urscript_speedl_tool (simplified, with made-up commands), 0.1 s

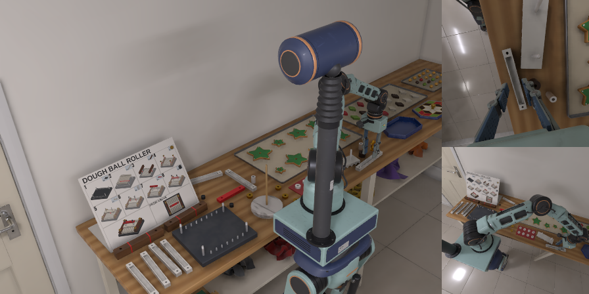R 605 1149 1776, 0 100 1, -68 -1 73, 36. Base. Camera 1210, -3 52 85, 100 6 0

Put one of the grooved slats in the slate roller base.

speedl(in_tool([-0.009, -0.001, 0.074, 0.00, 0.00, 0.00]), a=5)
rq_move(188)
set_base([0.000, 0.000, 0.00])
